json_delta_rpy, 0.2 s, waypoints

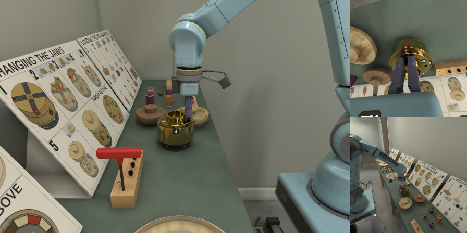R 444 -129 99, 0 0 -100, 1 100 0, 8. Camera 493 474 350, -2 -92 -40, -100 3 -1

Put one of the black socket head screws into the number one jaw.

{"arm": {"position": {"x": 0.0, "y": 0.2, "z": -6.0}, "rotation": {"roll": -0.2, "pitch": 0.0, "yaw": 0.3}, "grip": 0.00}}
